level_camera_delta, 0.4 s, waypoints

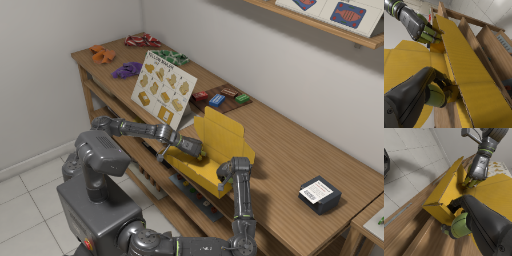R 155 1135 1086, 33 93 18, -68 10 73, 23, tips 14 28 125, 24 67 125, 7 66 125, -10 40 73, -21 39 59. L 24 1141 1270, 35 77 53, -85 2 53, 0, tips 17 -45 121, 25 -57 125, 4 -55 123, -10 -43 56, -22 -42 51. Base. Camera 2022, 0 61 79, 100 0 0

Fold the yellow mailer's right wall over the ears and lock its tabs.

R488505495492500495477t505537484i497480494m499483493r500500494l500500497 L500508502499500502500t504476487i497515494m501514492r500500500l501501501 B500500500
